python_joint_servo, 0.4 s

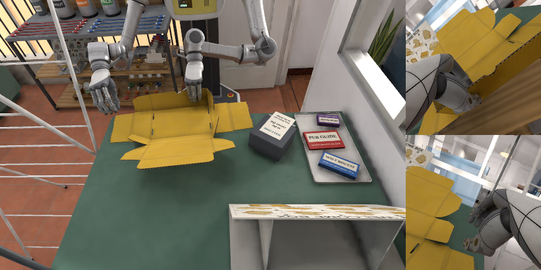R joints 28 25 -6 107 24 -60 26, 754 -270 125, 46 29 -84, 88 -1 48, 32, tips 15 27 134, 25 74 135, 6 75 135, -11 75 131. L joints 45 21 -60 111 2 -96 73, 623 -2 41, 21 1 -98, -98 -1 -21, 0, tips 17 -42 134, 19 -55 134, 6 -55 135, -12 -53 130. Torso joints 633. Base. Camera 1401 107 690, -66 -7 -75, -3 100 -7
right.servo_j([0.481, 0.441, -0.103, 1.861, 0.414, -1.051, 0.451])
right.gripper.move(0.032)
right.move_thumb(0.015, 0.027, 0.134)
right.move_index(0.025, 0.074, 0.135)
right.move_middle(0.006, 0.075, 0.135)
right.move_ring(-0.011, 0.075, 0.131)
left.servo_j([0.784, 0.363, -1.045, 1.945, 0.039, -1.679, 1.282])
left.gripper.move(0.000)
left.move_thumb(0.017, -0.042, 0.134)
left.move_index(0.019, -0.055, 0.134)
left.move_middle(0.006, -0.055, 0.135)
left.move_ring(-0.012, -0.053, 0.130)
torso.move(0.633)
base.move(0.000, 0.000, 0.000)

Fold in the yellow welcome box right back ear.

right.move_index(0.026, 0.074, 0.135)
left.servo_j([0.783, 0.365, -1.043, 1.945, 0.040, -1.680, 1.282])
left.move_thumb(0.020, -0.073, 0.119)
left.move_index(0.021, -0.040, 0.127)
left.move_middle(0.005, -0.045, 0.130)
left.move_ring(-0.011, -0.050, 0.129)
